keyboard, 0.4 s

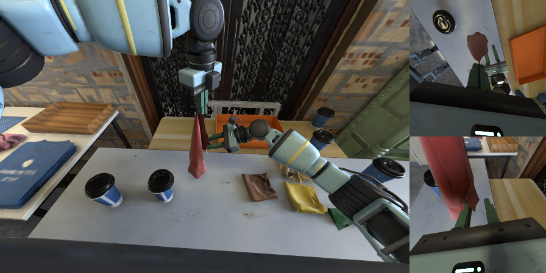R 20 437 396, -88 46 11, 1 -22 98, 30. L -9 232 349, -1 100 0, 62 0 78, 2. Base. Head 3 45. Camera 629, 0 71 71, 100 0 0

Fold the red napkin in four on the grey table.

R> f4 w1 L> z3
